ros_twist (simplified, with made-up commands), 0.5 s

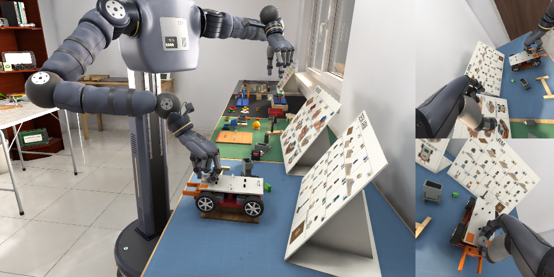R 475 -191 854, -1 0 -100, 92 40 -1, 17, tips 15 31 124, 24 62 125, 6 63 125, -10 43 56, -22 42 51. L 430 200 1103, 1 0 -100, -87 50 0, 46, tips 15 -5 124, 15 -88 125, 6 -44 74, -10 -40 66, -22 -39 60. Base. Camera 995 -687 1216, -68 66 -33, 70 72 0

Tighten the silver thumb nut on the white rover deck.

right_twist: {linear: {x: 0.000, y: 0.001, z: -0.002}, angular: {x: 0.01, y: 0.00, z: -1.92}}
right_gripper: {position: 0.002}
right_thumb: {thumb_x: 0.000, thumb_y: 0.000, thumb_z: 0.000}
right_index: {index_x: 0.000, index_y: 0.000, index_z: 0.000}
right_middle: {middle_x: 0.000, middle_y: -0.002, middle_z: 0.000}
right_ring: {ring_x: 0.000, ring_y: 0.000, ring_z: 0.000}
right_little: {little_x: 0.000, little_y: 0.000, little_z: 0.000}
left_twist: {linear: {x: 0.000, y: 0.000, z: 0.000}, angular: {x: 0.00, y: 0.00, z: 0.00}}
left_gripper: {position: 0.046}
left_thumb: {thumb_x: 0.000, thumb_y: 0.000, thumb_z: 0.000}
left_index: {index_x: 0.000, index_y: 0.000, index_z: 0.000}
left_middle: {middle_x: 0.000, middle_y: 0.000, middle_z: 0.000}
left_ring: {ring_x: 0.000, ring_y: 0.000, ring_z: 0.000}
left_little: {little_x: 0.000, little_y: 0.000, little_z: 0.000}
cmd_vel: {linear: {x: 0.000, y: 0.000}, angular: {z: 0.000}}
